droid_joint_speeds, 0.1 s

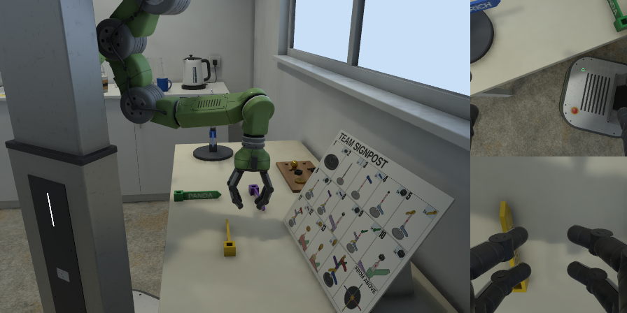R joints 76 -48 52 94 35 -123 24, 102 -424 84, -14 -1 -99, 52 -85 -6, 33, tips 19 -25 147, 18 24 147, -18 25 147, -18 -25 146. L joints 4 -53 56 119 92 -147 82, 300 86 255, 13 -50 -86, -98 -21 -3, 126, tips 18 74 147, 18 -74 147, -18 -74 147, -18 74 147. Torso joints 780. Base. Camera -703 -805 538, 83 44 -34, 47 -88 0

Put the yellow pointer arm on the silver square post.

[0.67, -0.21, -0.42, 0.47, -0.62, 0.79, -1.05, 0.74, 0.000, 0.000, 0.000, 0.000, 0.000, 0.000, 0.000, 0.000, 0.000, 0.000, 0.000, 0.000, -0.01, 0.00, 0.00, 0.00, 0.00, 0.00, 0.00, 0.00, 0.000, 0.000, 0.000, 0.000, 0.000, 0.000, 0.000, 0.000, 0.000, 0.000, 0.000, 0.000, 0.000, 0.000, 0.000, 0.00]
